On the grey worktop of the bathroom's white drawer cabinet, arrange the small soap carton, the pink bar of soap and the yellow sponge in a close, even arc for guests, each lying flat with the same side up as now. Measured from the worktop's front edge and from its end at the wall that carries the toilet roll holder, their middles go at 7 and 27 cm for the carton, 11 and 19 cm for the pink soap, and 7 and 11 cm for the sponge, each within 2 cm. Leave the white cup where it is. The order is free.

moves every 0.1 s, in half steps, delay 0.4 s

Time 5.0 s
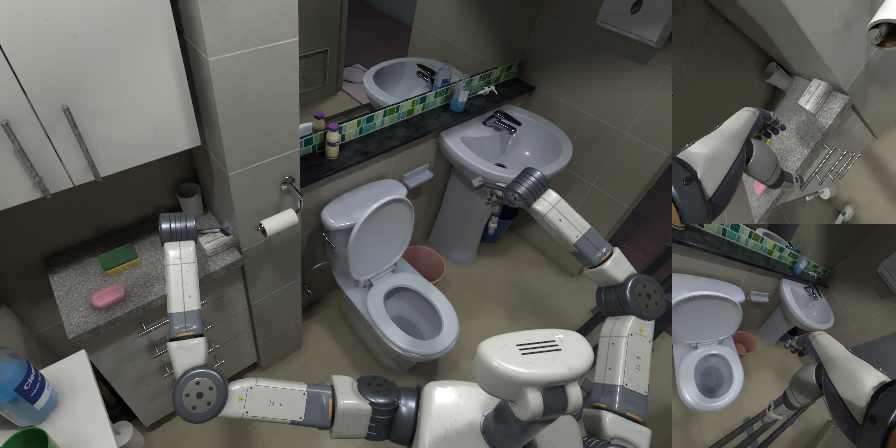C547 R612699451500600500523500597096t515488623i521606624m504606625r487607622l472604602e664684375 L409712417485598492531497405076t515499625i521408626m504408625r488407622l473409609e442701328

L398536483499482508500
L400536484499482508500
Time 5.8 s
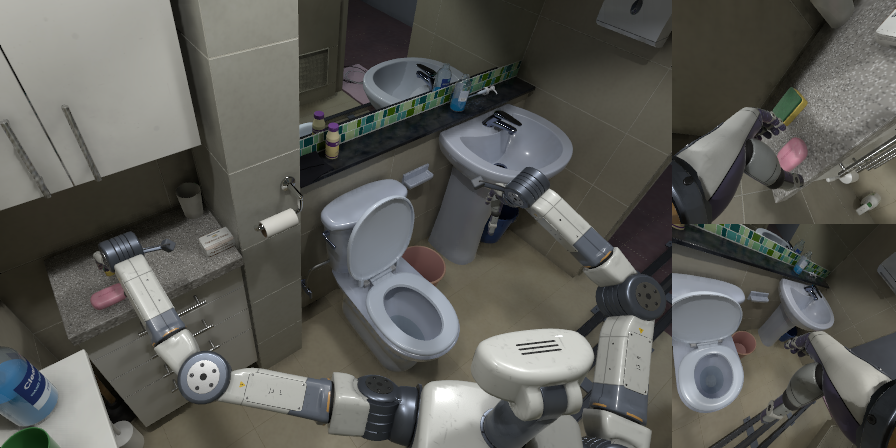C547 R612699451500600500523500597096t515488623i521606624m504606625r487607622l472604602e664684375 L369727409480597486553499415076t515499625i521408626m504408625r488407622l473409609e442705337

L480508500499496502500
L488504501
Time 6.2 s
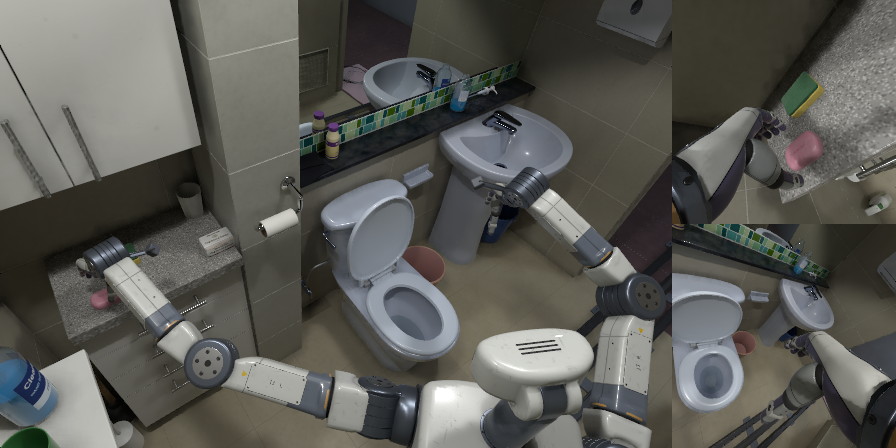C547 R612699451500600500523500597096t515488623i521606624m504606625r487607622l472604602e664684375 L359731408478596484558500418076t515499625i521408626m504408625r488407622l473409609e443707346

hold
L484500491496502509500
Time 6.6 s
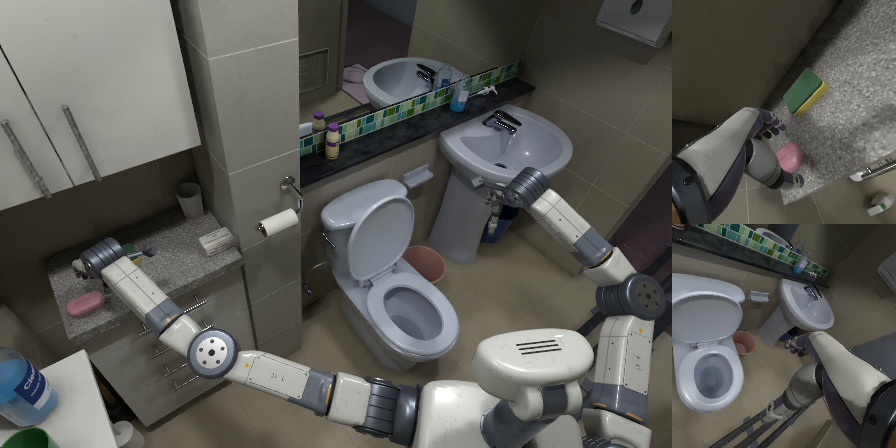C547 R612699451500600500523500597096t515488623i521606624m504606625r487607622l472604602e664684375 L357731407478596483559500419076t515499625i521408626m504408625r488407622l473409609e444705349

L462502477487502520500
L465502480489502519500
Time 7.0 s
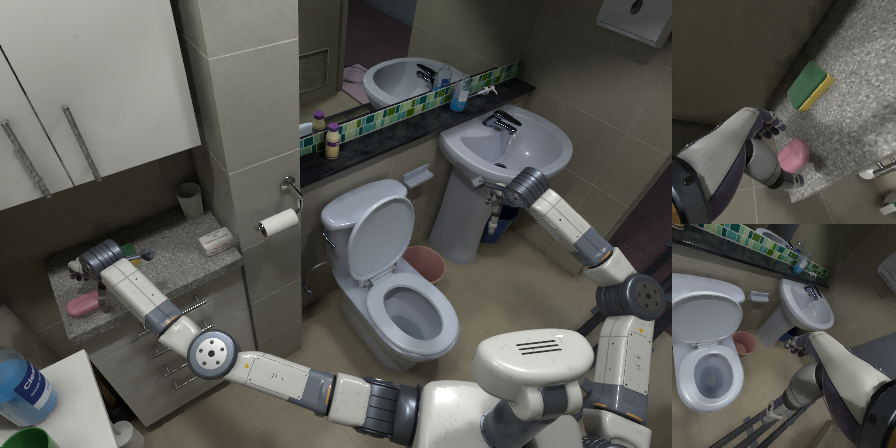C547 R612699451500600500523500597096t515488623i521606624m504606625r487607622l472604602e664684375 L354731406472594481558501419076t515499625i521408626m504408625r488407622l473409609e444705349

L493500497498500504500
hold
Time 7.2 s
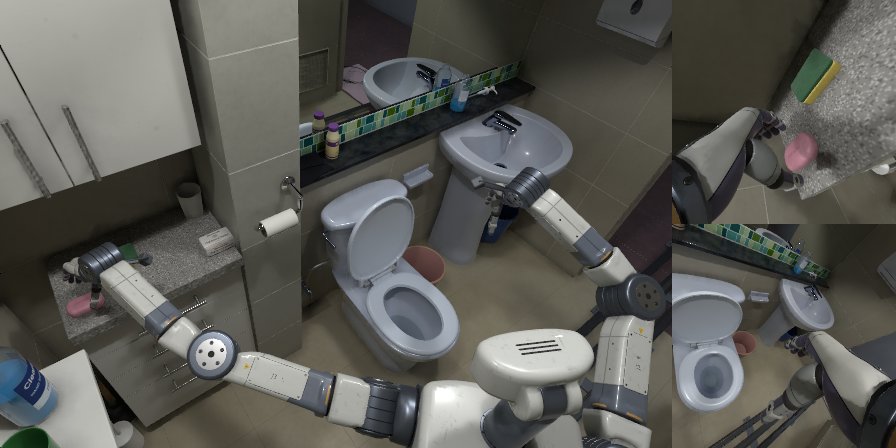C547 R612699451500600500523500597096t515488623i521606624m504606625r487607622l472604602e664684375 L349731402464590476558501418076t515499625i521408626m504408625r488407622l473409609e444706349

hold
hold
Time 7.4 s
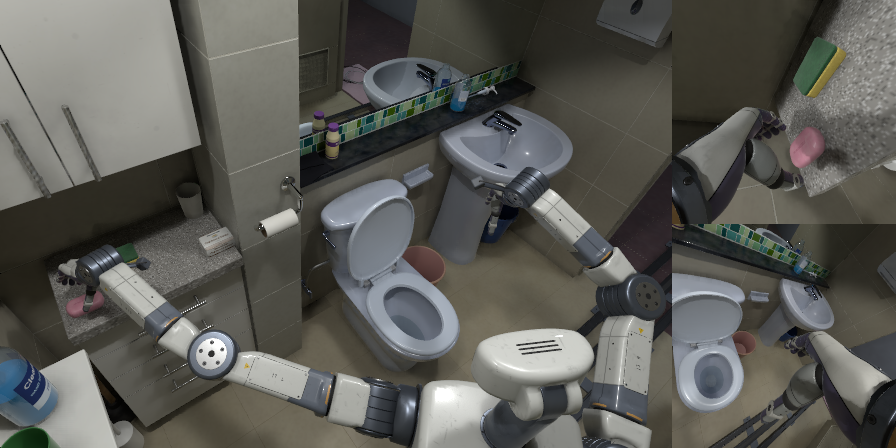C547 R612699451500600500523500597096t515488623i521606624m504606625r487607622l472604602e664684375 L346731401460588474557502418076t515499625i521408626m504408625r488407622l473409609e444706349

L497520501
L494538504500498500500
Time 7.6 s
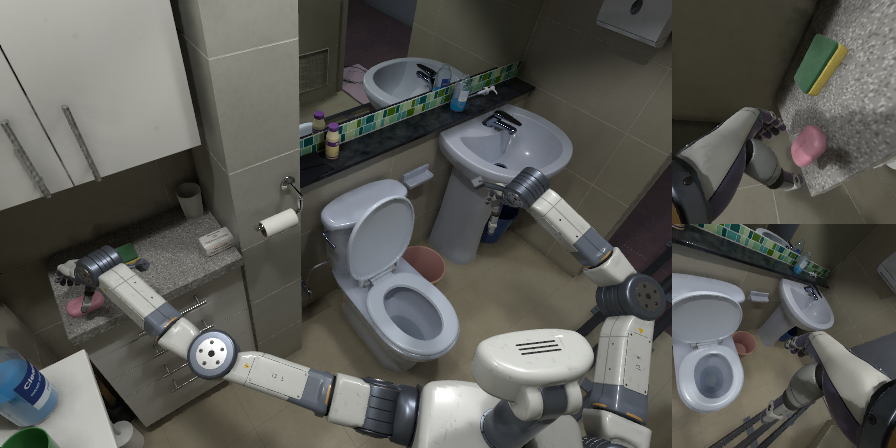C547 R612699451500600500523500597096t515488623i521606624m504606625r487607622l472604602e664684375 L346731401459588474557502418076t515499625i521408626m504408625r488407622l473409609e444706349

L493552506
L491546505500498500500
L494538504500498500500e501512512
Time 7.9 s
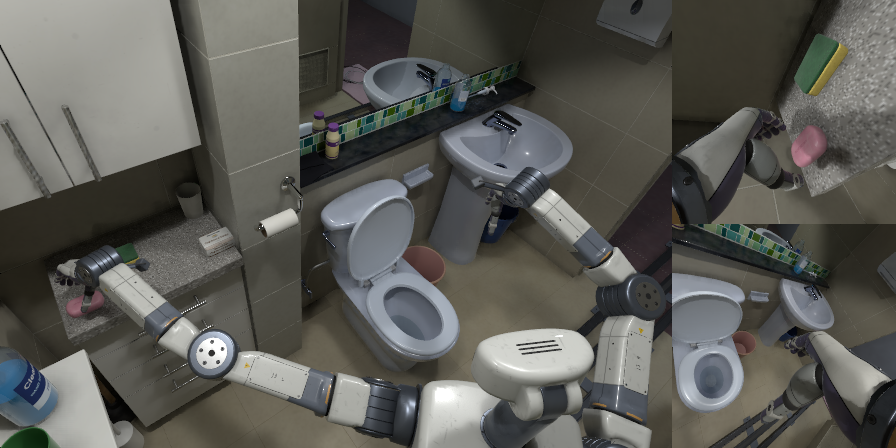C547 R612699451500600500523500597096t515488623i521606624m504606625r487607622l472604602e664684375 L346731401459587474557502418076t515499625i521408626m504408625r488407622l473409609e444706349

L495528502e501506512
L497518503e500500509
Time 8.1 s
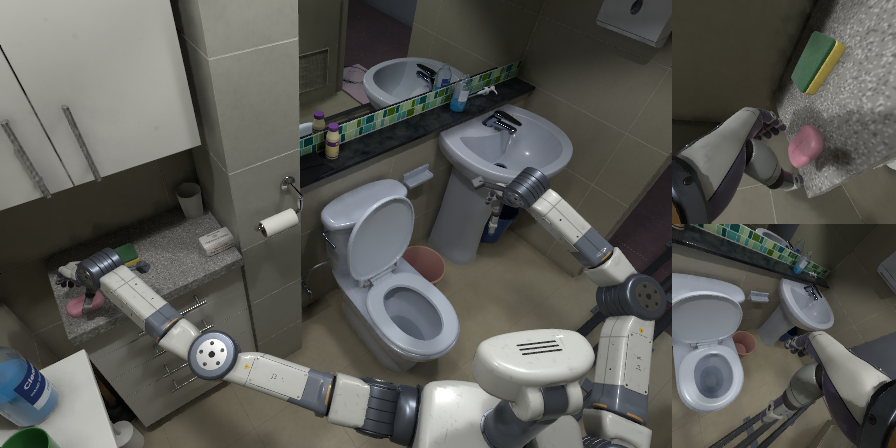C547 R612699450500600500523500597096t515488623i521606624m504606625r487607622l472604602e664684375 L345735401459587474557502418076t515499625i521408626m504408625r488407622l473409609e444708349

Le498496504
hold
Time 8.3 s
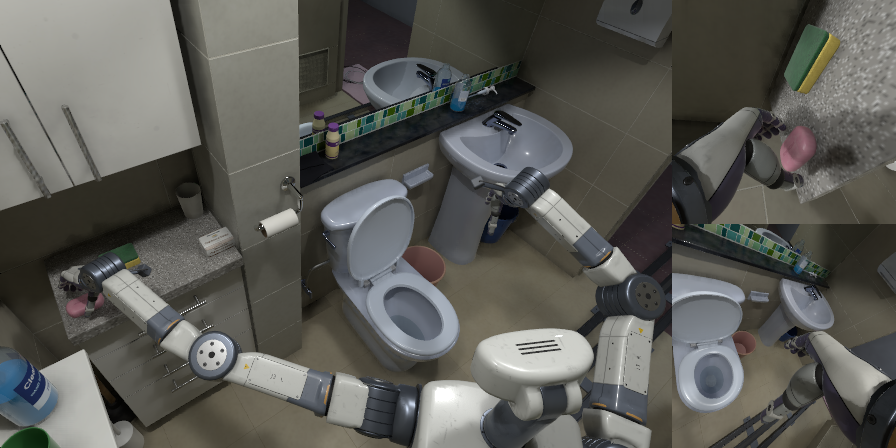C547 R612699451500600500523500597096t515488623i521606624m504606625r487607622l472604602e664684375 L344740402460588473558502419076t515499625i521408626m504408625r488407622l473409609e444710350

hold
hold
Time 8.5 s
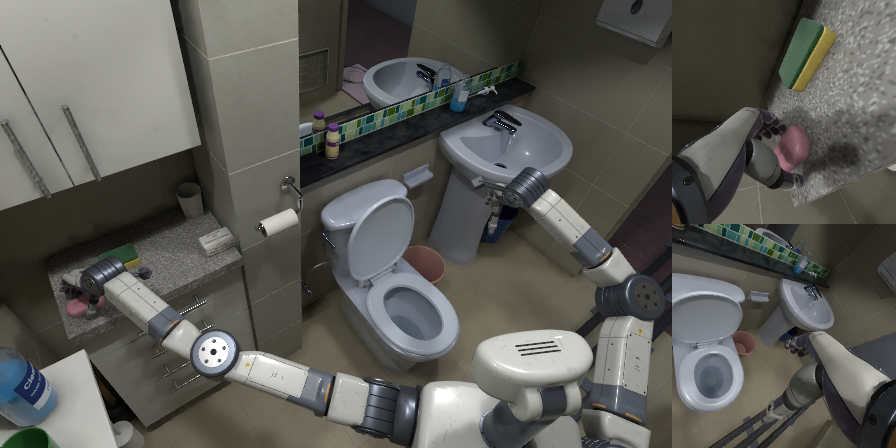C547 R612699451500600500524500597096t515488623i521606624m504606625r487607622l472604602e663684375 L344743402460587473559502419076t515499625i521408626m504408625r488407622l473409609e444711352

Lt500490500i500511500m500512500r500512500l499510501
hold
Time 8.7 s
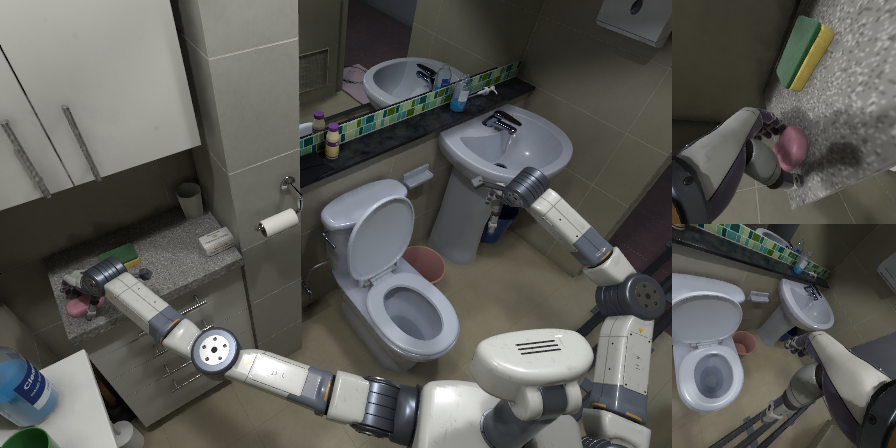C547 R612699451500600500523500597096t515488623i521606624m504606625r487607622l472604602e664684375 L344744402460587473559502419076t515499625i521408626m504408625r488407622l473409609e444711352

Lt500491500i500511500m500512500r500512500
Lt500493500m500505500r500505500l500502499
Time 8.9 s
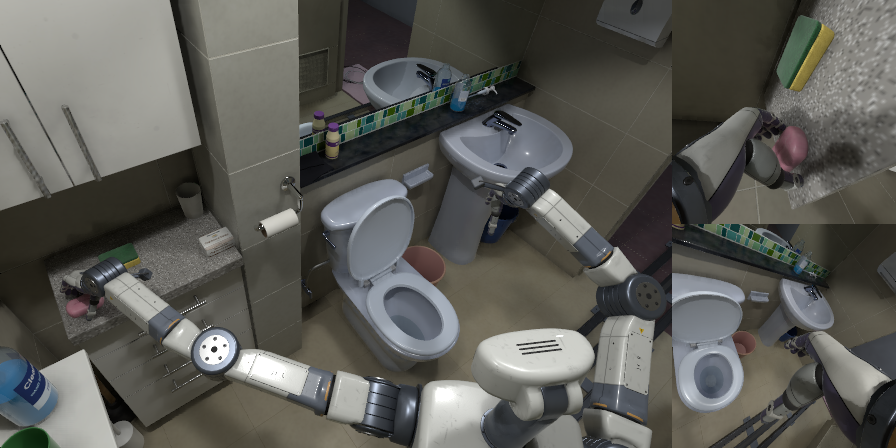C547 R612699451500600500523500597096t515488623i521606624m504606625r487607622l472604602e664684375 L344744402460587473559502419076t515499625i521408626m504408625r488407622l473409609e444711352

Lt500498500i500503500m500501500r500503500
Lt500497500m500501500r500504500l500503500
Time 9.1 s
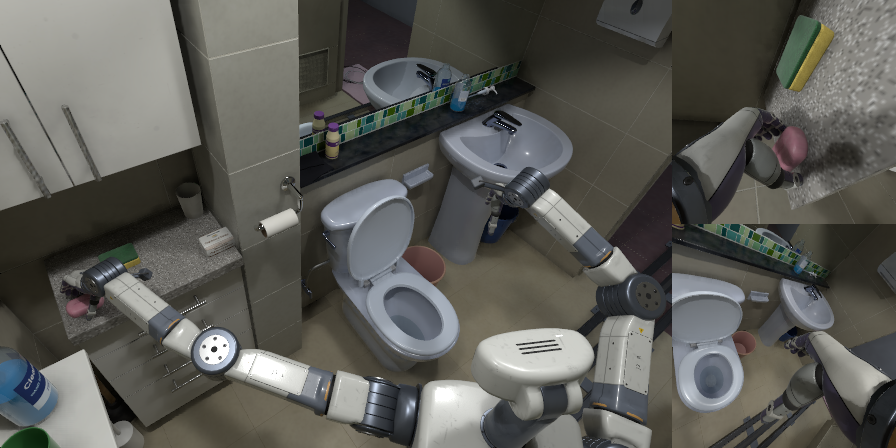C547 R612699451500600500523500597096t515488623i521606624m504606625r487607622l472604602e664684375 L344744402460587473559502419066t515494625i521413626m504413625r488413622l473414610e444711352

Lt500491499i500505499m500503499
Lt501485498i500508499m500505499
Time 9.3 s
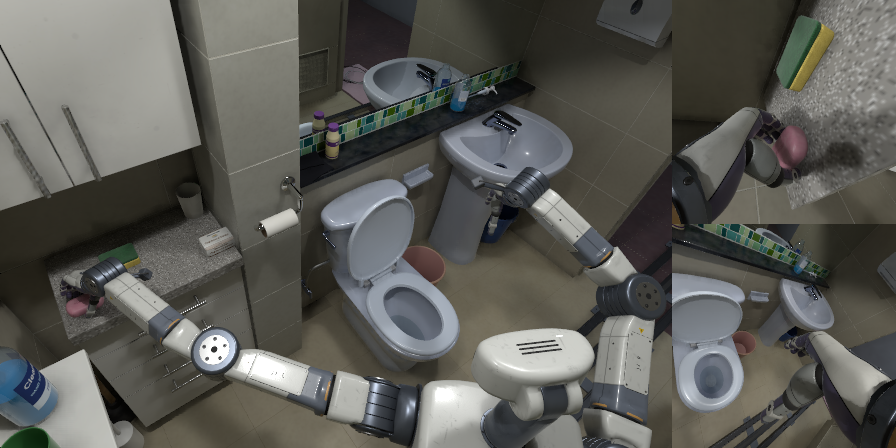C547 R612699451500600500523500597096t515488623i521606624m504606625r487607622l472604602e664684375 L344744402460587473559502419056t515490625i521419626m504419625r488420622l472419610e444711352

hold
Lt500483498i500511499m500508499r500504500l500504500
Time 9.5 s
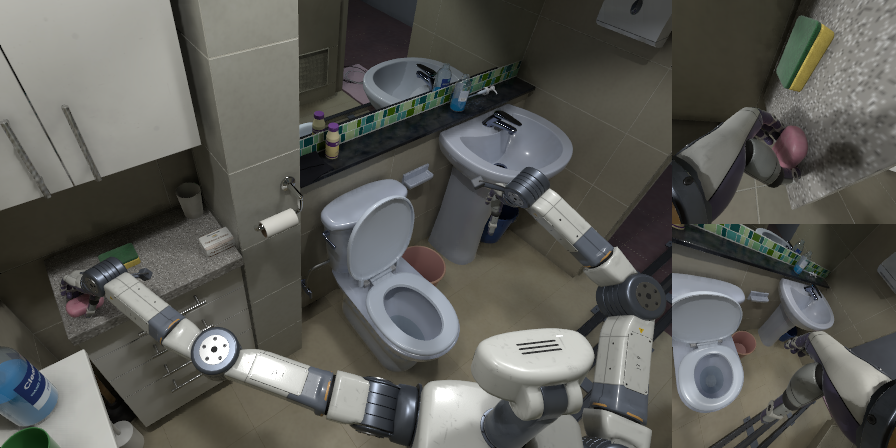C547 R612699451500600500523500597096t515488623i521606624m504606625r487607622l472604602e664684375 L344744402460587473559502419055t515489625i521420626m504419625r488421622l473420609e444711352

Lt500485498m500509499r500505500
Lt500486498l500504500
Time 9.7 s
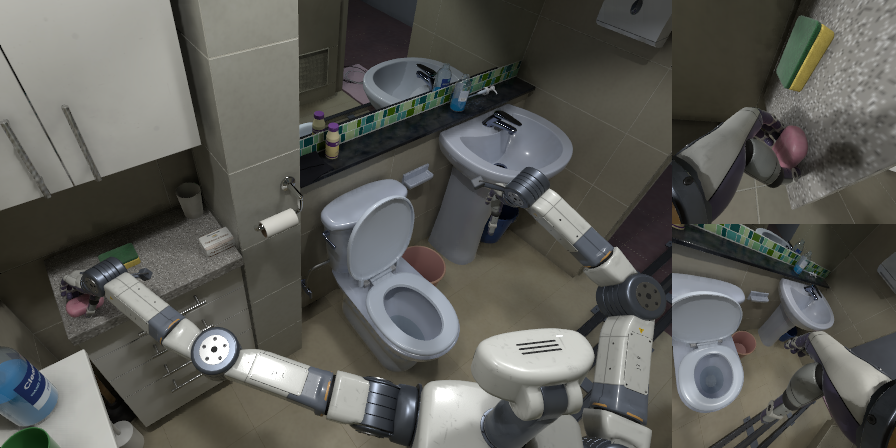C547 R612699451500600500523500597096t515488623i521606624m504606625r487607622l472604602e664684375 L344744402460587473559502419053t515488625i521421625m504420625r488424622l472422609e444711352

Lt500488498i499508499m500507499
L501498498t500489499i500506499m500505499
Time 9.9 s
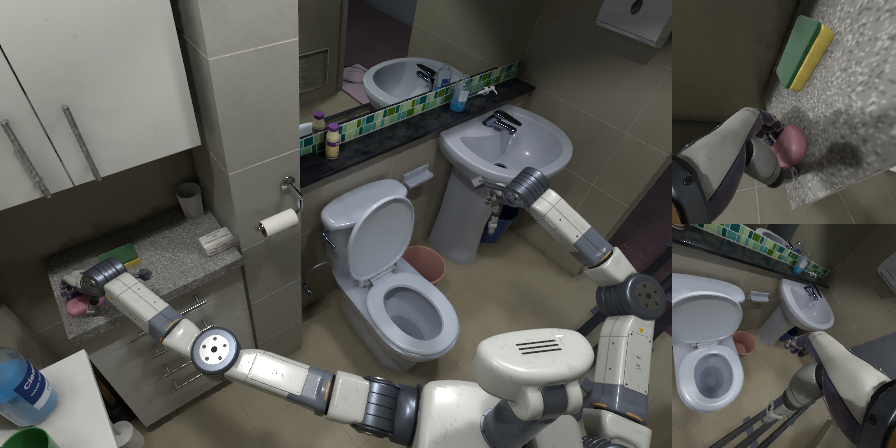C547 R612699451500600500523500597096t515488623i521606624m504606625r487607622l472604602e664684375 L344744402460587473559502419051t516486625i521421625m504420625r488424622l472422609e444711352

L503484497
L506468496
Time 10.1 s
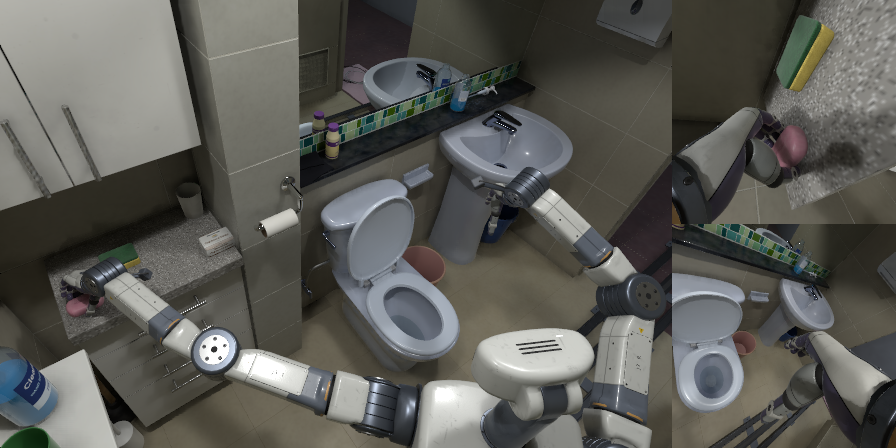C547 R612699451500600500523500597096t515488623i521606624m504606625r487607622l472604602e664684375 L344744402460587473559502419050t516487625i521422625m504421625r488427622l472426609e444711352

L508454497500500500500t499487498
L511448496
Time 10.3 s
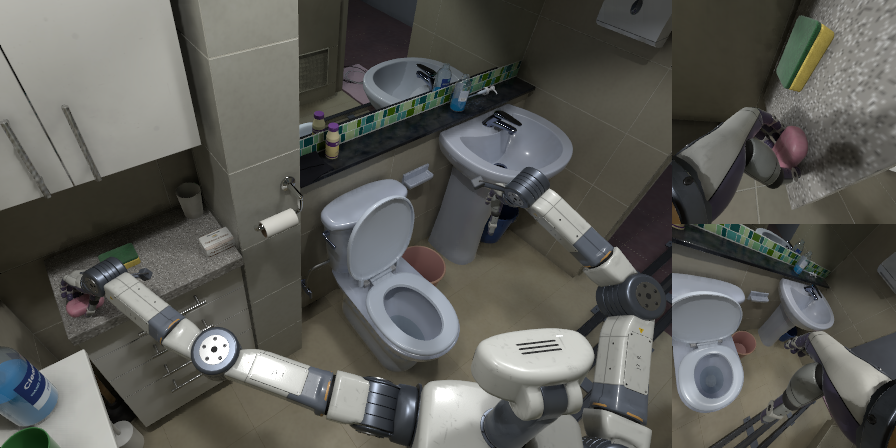C547 R612699451500600500523500597096t515488623i521606624m504606625r487607622l472604602e664684375 L344744402460587473559502419051t516488624i521423625m504422625r487428622l472427609e444711352

L511452496
L508460497
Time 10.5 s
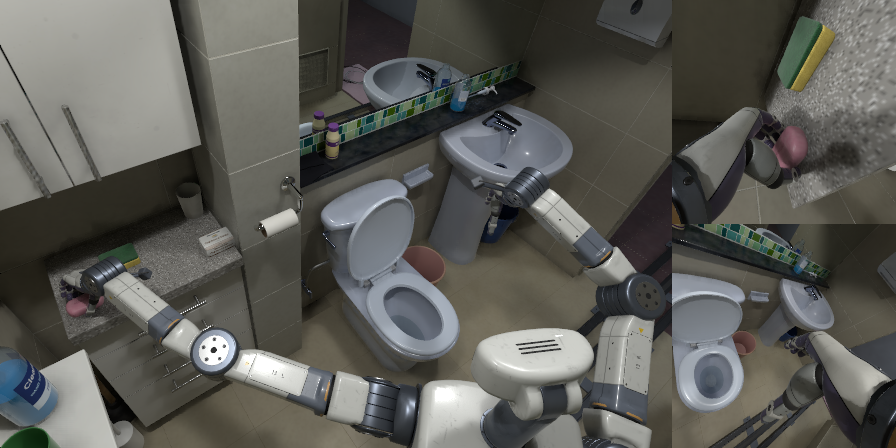C547 R612699451500600500523500597096t515488623i521606624m504606625r487607622l472604602e664684375 L344743402460588473559502419051t516488624i521423625m504422625r488428622l472427610e444710352

L505476498
hold
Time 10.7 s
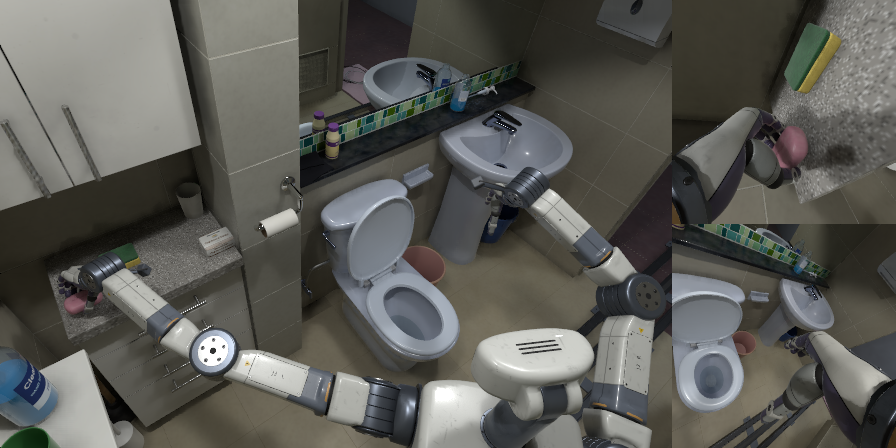C547 R612699451500600500523500597096t515488623i521606624m504606625r487607622l472604602e664684375 L344739401460588473559502419051t516488624i521423625m504422625r488428622l472427610e444709351

L500498500
hold
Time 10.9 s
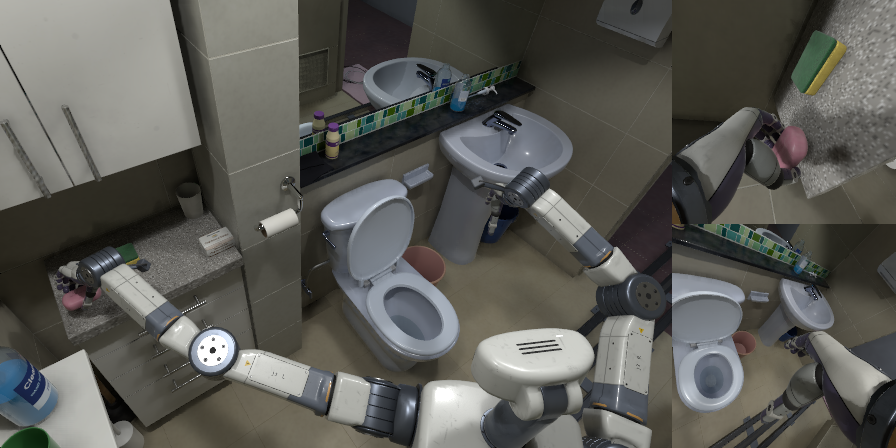C547 R612699451500600500523500597096t515488623i521606624m504606625r487607622l472604602e664684375 L346733401460587473558502419051t515488624i521423625m504422625r488428622l472427610e444706350

hold
hold
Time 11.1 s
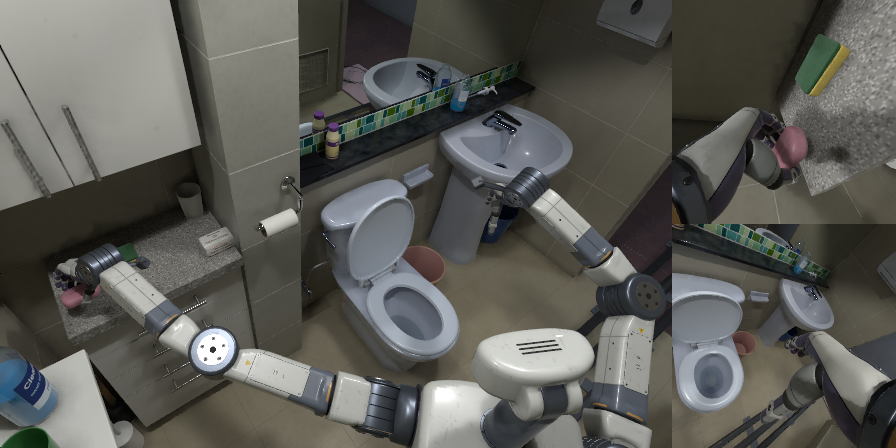C547 R612699451500600500523500597096t515488623i521606624m504606625r487607622l472604602e664684375 L346731401460588473558502419051t515488624i521423625m504422625r488428622l472427610e444705349

hold
L516500518e497516497
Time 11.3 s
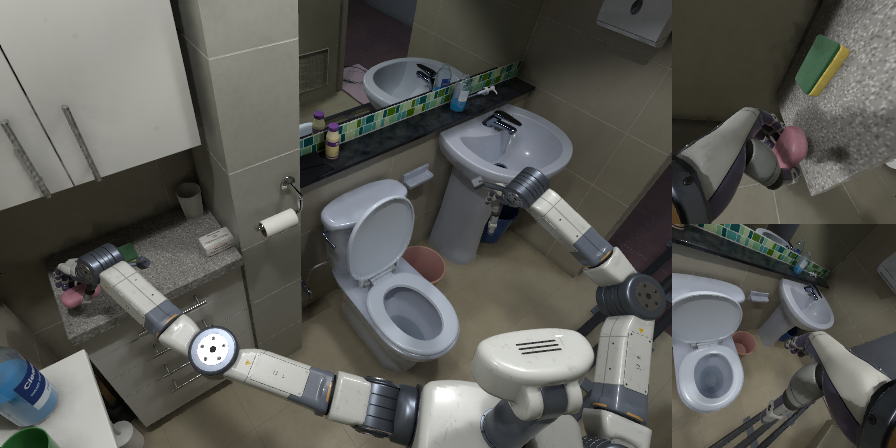C547 R612699451500600500523500597096t515488623i521606624m504606625r487607622l472604602e664684375 L346731401460588473558502419051t515488624i521423625m504422625r488428622l472427610e444705349

L535500540500502500500e494526493
L556500562500504500500e495538498
L564500572500504500500e499534508
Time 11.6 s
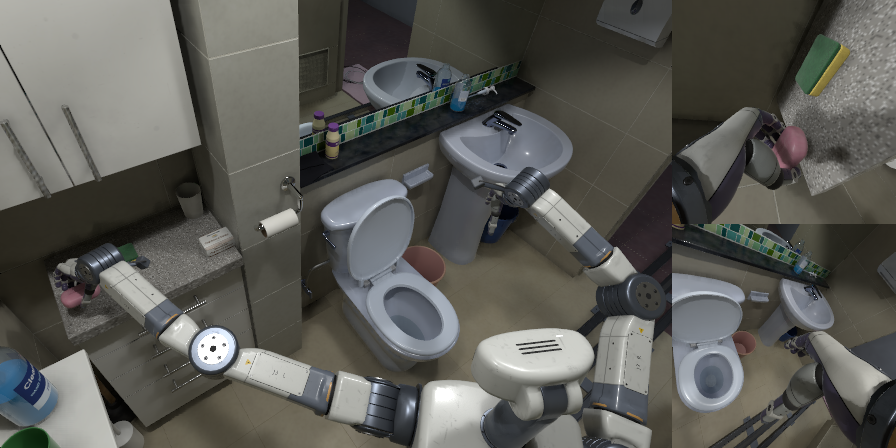C547 R612699451500600500523500597096t515488623i521606624m504606625r487607622l472604602e664684375 L346731401460588473559502419051t515488624i521423625m504422625r488428622l472427610e444704350

L569500577500504500500e503536523
L567500576500504500500e510550542
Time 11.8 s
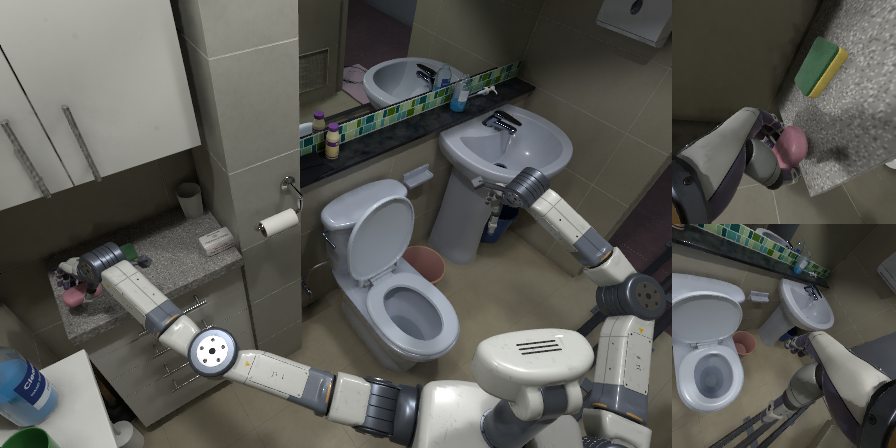C547 R612699451500600500524500597096t515488623i521606624m504606625r487607622l472604602e664684375 L348731403460588473558502419051t515488624i521423625m504422625r488428622l472427610e444705349

L568502574500506500500e515558555
L570502579e521548562
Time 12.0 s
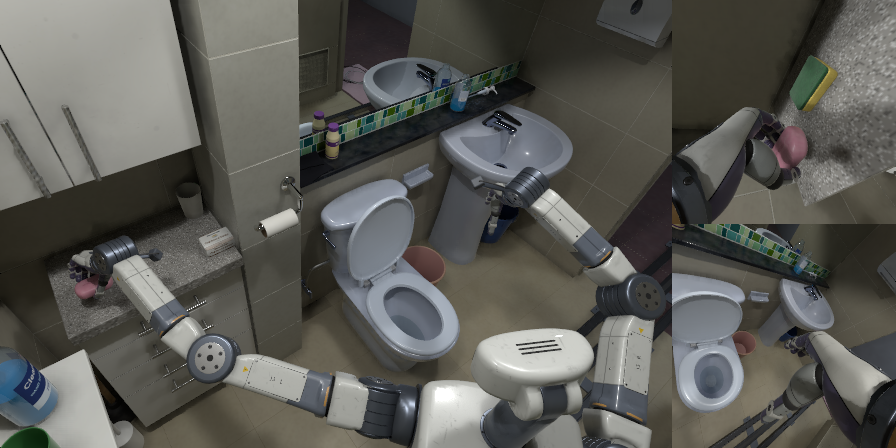C547 R612699451500600500523500597096t515488623i521606624m504606625r487607622l472604602e664684375 L353731409460588474557502418051t515488624i521423625m504422625r488428622l472427610e444709349

L572500580500504500500
L572498580500506500500
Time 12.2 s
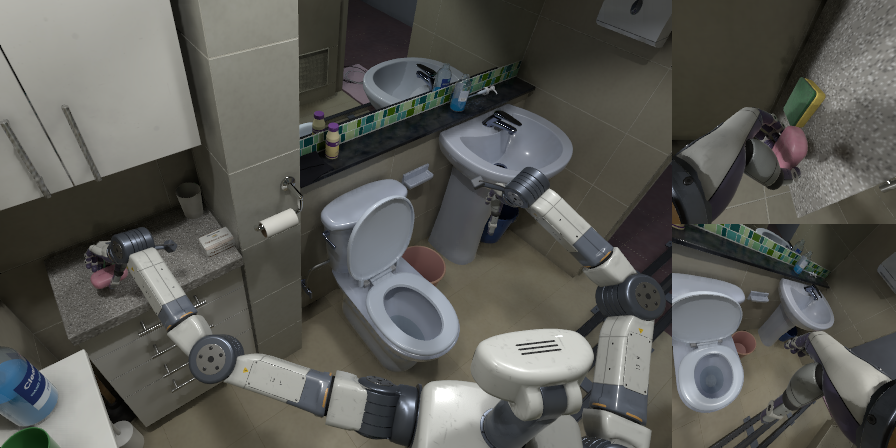C547 R612699451500600500523500597096t515488623i521606624m504606625r487607622l472604602e664684375 L360731417459587474556502417051t515488624i521423625m504422625r488428622l472427610e444712351

L565510570
L554526561500504500500
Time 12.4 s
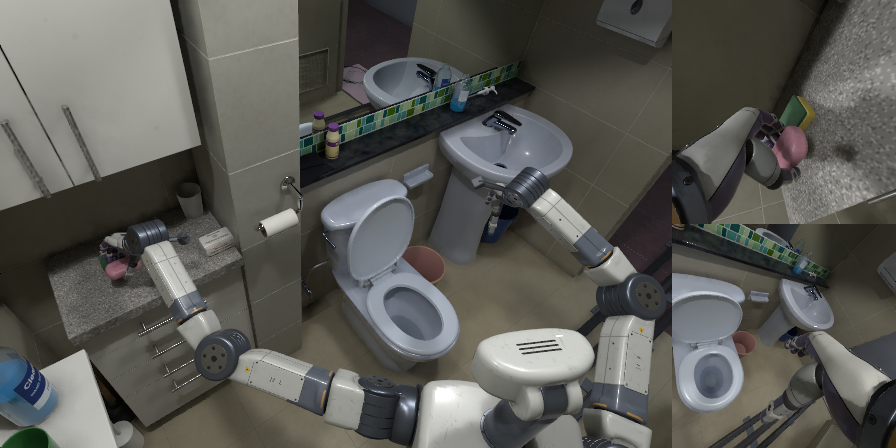C547 R612699451500600500523500597096t515488623i521606624m504606625r487607622l472604602e664684375 L367731425459588475554502416051t515488624i521423625m504422625r487428622l472427610e445718356

L537542540
L518552519
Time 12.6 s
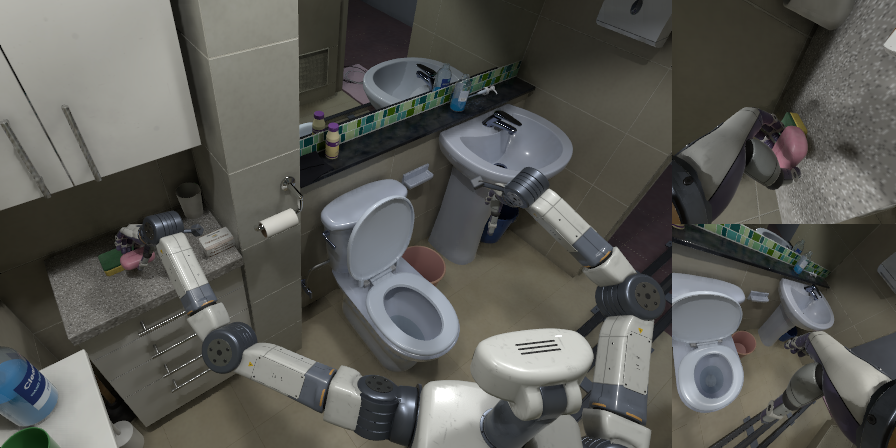C547 R612699451500600500523500597096t515488623i521606624m504606625r487607622l472604602e664684375 L374731433458588476553502416051t515488624i521423625m504422625r487428622l472427610e448721362

L505550504
L500540500
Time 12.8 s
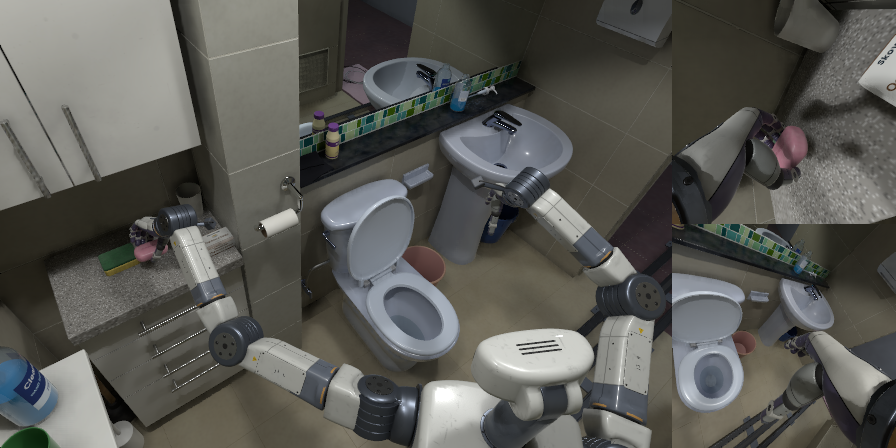C547 R612699451500600500524500597096t515488623i521606624m504606625r487607622l472604602e664684375 L380732440458588476552502415051t515488624i521423625m504422625r487428622l472427610e450723367

L500524500
hold
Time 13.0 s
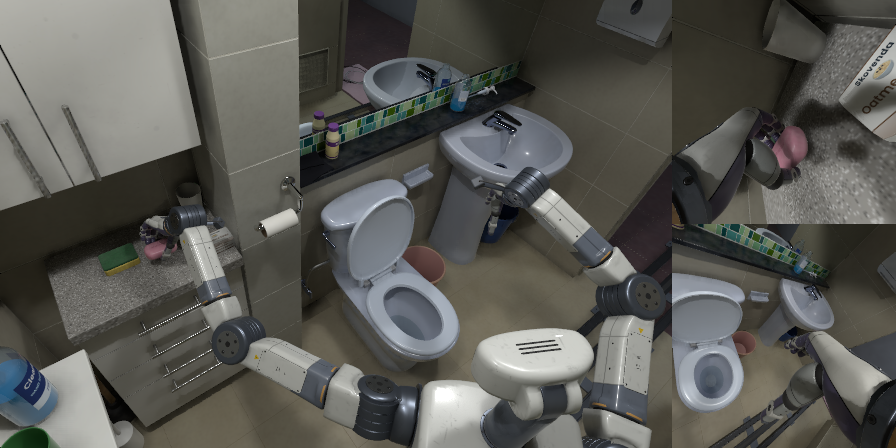C547 R612699451500600500523500597096t515488623i521606624m504606625r487607622l472604602e664684375 L383737444458587477551502414051t515488624i521423625m504422625r488428622l472427610e451726368

hold
hold
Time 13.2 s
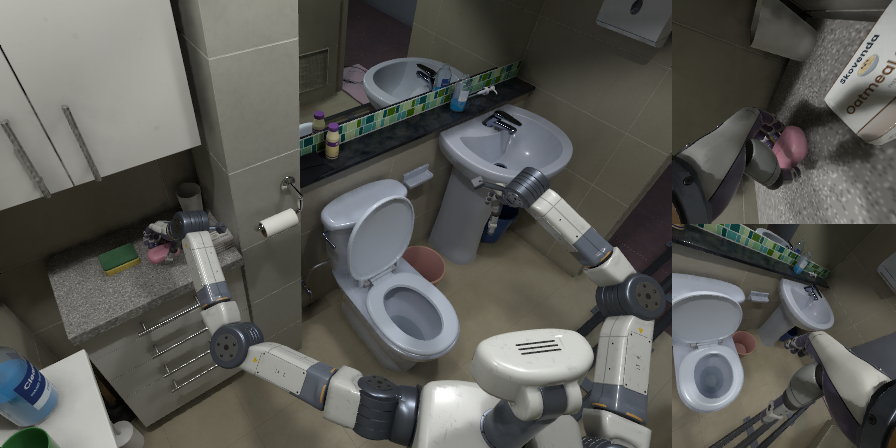C547 R612699451500600500523500597096t515488623i521606624m504606625r487607622l472604602e664684375 L383742444458588477551502414051t515488624i521423625m504422625r488428622l472427610e450727366

hold
L500500500t500493500i499504500m500503500
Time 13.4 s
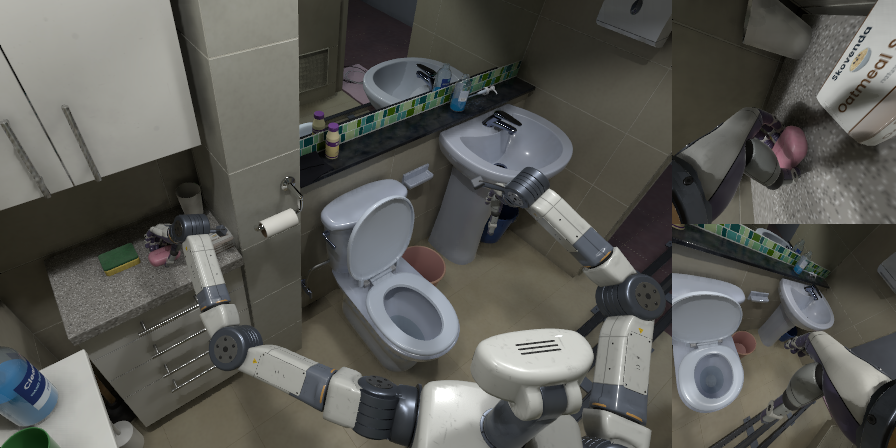C547 R612699451500600500523500597096t515488623i521606624m504606625r487607622l472604602e664684375 L383744444458588477551502414051t515488624i521423625m504422625r487428622l472427610e450728365

Lt500499500i500501500m500501500r500501500
Lt500502500i500498500m500498500r500498500l500498500
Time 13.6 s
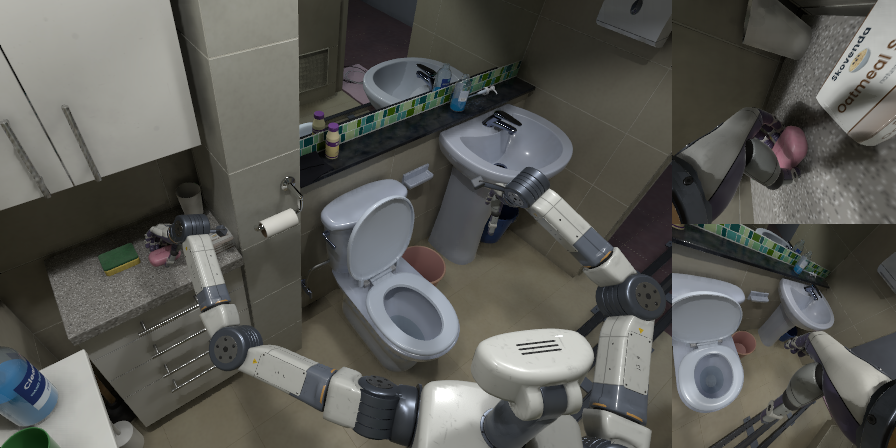C547 R612699451500600500523500597096t515488623i521606624m504606625r487607622l472604602e664684375 L383744444458588477551502414051t515488624i521423625m504422625r487428622l472427610e450728365

Lt500503500i500496500m500496500r500496500l500496500
Lt500506500i500492500m500492500r500488500l500489500
Li500492500r500487500l500486500
